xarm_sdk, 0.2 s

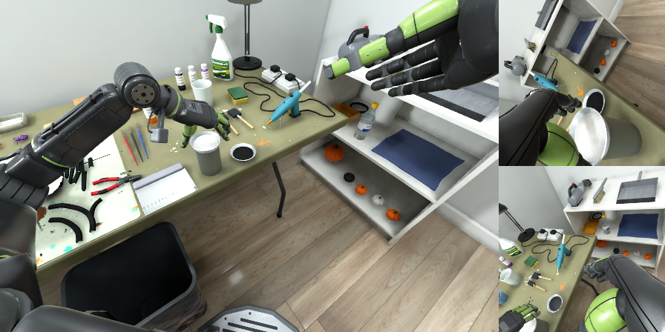R 385 -63 385, 33 71 -61, 79 -57 -23, 96, tips 15 -12 123, 21 106 124, 4 106 125, -13 107 122, -28 104 102. L 509 221 117, 24 15 -96, -49 87 1, 96, tips 15 12 123, 21 -106 124, 4 -106 125, -13 -107 122, -28 -104 102. Camera 99 16 493, 66 13 -74, 20 -98 0
right.set_servo_cartesian([384.5, -63.3, 384.8, -159.4, -49.0, 38.6])
right.set_gripper_position(850)
right.move_thumb(14.9, -12.0, 123.1)
right.move_index(21.1, 105.6, 124.2)
right.move_middle(3.9, 106.3, 125.3)
right.move_ring(-12.6, 106.7, 121.6)
right.move_little(-28.2, 104.3, 102.2)
left.set_servo_cartesian([508.5, 221.0, 117.1, 179.7, 16.5, -150.5])
left.set_gripper_position(850)
left.move_thumb(15.0, 12.0, 123.1)
left.move_index(21.1, -105.6, 124.2)
left.move_middle(4.0, -106.2, 125.3)
left.move_ring(-12.6, -106.9, 121.5)
left.move_little(-28.2, -104.4, 102.2)

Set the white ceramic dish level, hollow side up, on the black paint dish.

right.set_servo_cartesian([384.5, -63.2, 384.8, -159.5, -49.0, 38.6])
left.set_servo_cartesian([508.4, 220.9, 117.4, 179.7, 16.6, -150.5])
left.set_gripper_position(823)
left.move_thumb(15.0, 3.0, 124.1)
left.move_index(21.1, -96.6, 125.2)
left.move_middle(4.0, -97.2, 125.3)
left.move_ring(-12.6, -96.9, 121.5)
left.move_little(-28.2, -97.4, 106.2)
